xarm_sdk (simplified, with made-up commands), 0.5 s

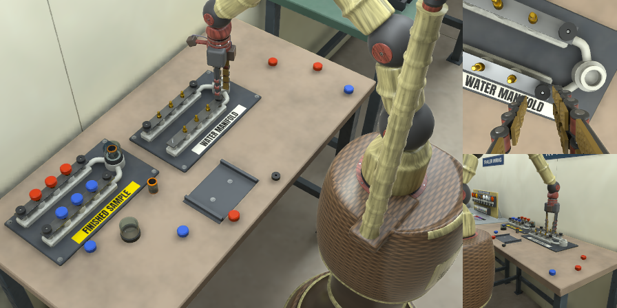R 613 37 988, 0 0 -100, 49 -87 0, 37. Base. Camera -358 1042 2297, 44 -48 -76, -74 -67 0
arm.set_servo_cartesian([612.6, 36.8, 988.4, -180.0, 0.1, 29.6])
arm.set_gripper_position(237)
base.move(0.0, 0.0, 0.0)

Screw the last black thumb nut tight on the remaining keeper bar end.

arm.set_servo_cartesian([556.8, 52.1, 1001.4, -179.6, 0.0, 49.0])
arm.set_gripper_position(256)
base.move(-0.1, 0.0, 0.0)
